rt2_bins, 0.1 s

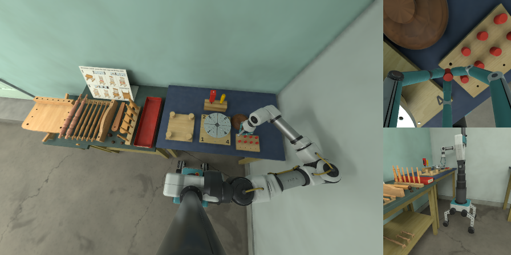R 413 -341 917, 0 0 -100, -97 -26 0, 11, tips 0 -10 198, 11 7 199, -10 6 199. Base. Camera 62 -5 1852, 36 4 -93, 11 -99 -1

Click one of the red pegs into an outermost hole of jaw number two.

0 133 146 139 128 128 128 211 128 128 128 128 128 128 128 128 128 128 128 128
